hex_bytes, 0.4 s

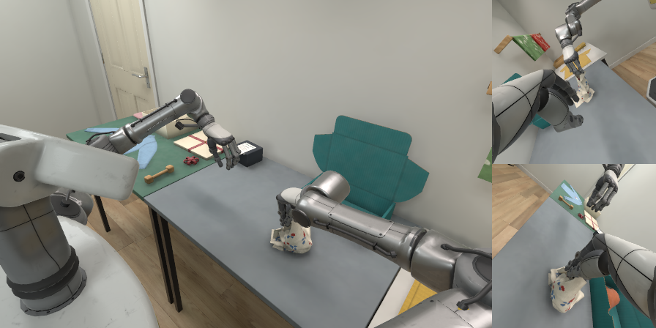R 129 581 642, 3 99 14, -55 -10 83, 0, tips 18 49 135, 27 55 136, 7 54 136, -12 47 129. L -70 508 854, 19 97 -15, -76 24 60, 30, tips 15 -28 134, 24 -73 135, 7 -74 135, -12 -74 132. Base. Camera 724, 0 51 86, 100 -1 0

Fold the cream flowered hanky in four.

8F655199F7A88C06D1FFF8008008008008008008008008008008008007CA5C992B75B80D802B86800800800800800800800800800800800800800800800
